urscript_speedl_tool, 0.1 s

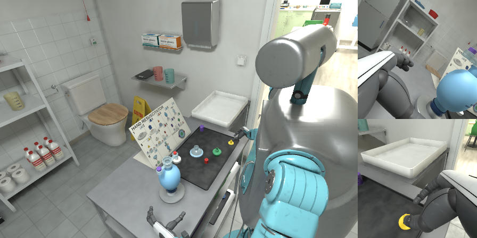R 316 872 1007, -61 75 24, 37 0 93, 16, tips 15 25 125, 15 69 125, 6 44 74. L -105 813 477, 18 17 97, 98 0 -19, 96, tips 15 25 115, 21 -119 116, 4 -120 117. Base. Camera 936, -4 57 82, 100 7 0

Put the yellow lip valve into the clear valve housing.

speedl(in_tool([-0.020, 0.007, 0.065, 0.00, 0.00, 0.00]), a=5) # right
rq_move(211) # right
set_thumb([0.000, 0.000, 0.000]) # right
set_index([0.000, 0.000, 0.000]) # right
set_middle([0.000, 0.000, 0.000]) # right
speedl(in_tool([0.000, 0.000, 0.000, 0.00, 0.00, 0.00]), a=5) # left
rq_move(0) # left
set_thumb([0.000, 0.000, 0.000]) # left
set_index([0.000, 0.000, 0.000]) # left
set_middle([0.000, 0.000, 0.000]) # left
set_base([0.000, 0.000, 0.00])
